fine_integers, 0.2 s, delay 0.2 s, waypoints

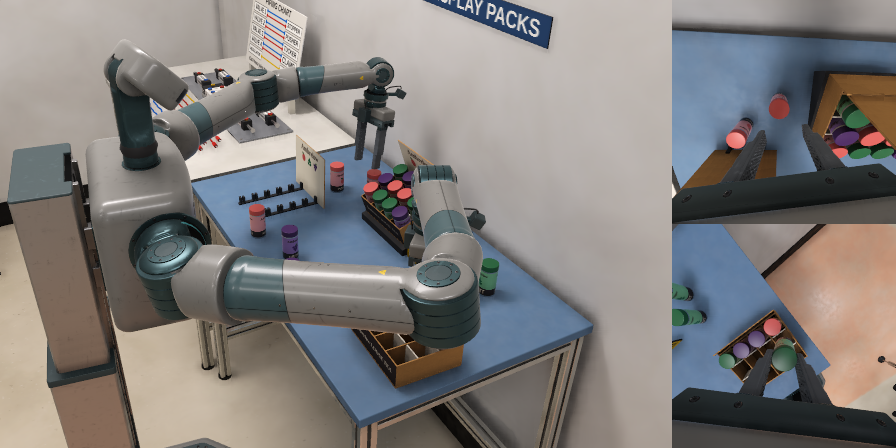R 542 -204 185, 0 0 -100, -63 -78 0, 41. L 698 496 139, -14 -7 -99, 32 -95 2, 66. Base. Camera 24 -1156 1025, 28 80 -53, 94 -33 0
54159,-20441,18459,29577,-10450,4,4122,69762,49602,13860,30495,4973,-2286,6615,0,0,0

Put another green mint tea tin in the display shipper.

54185,-20492,18496,29670,-10480,16,3321,72220,50800,13522,30534,5623,-2180,6615,-42,39,4
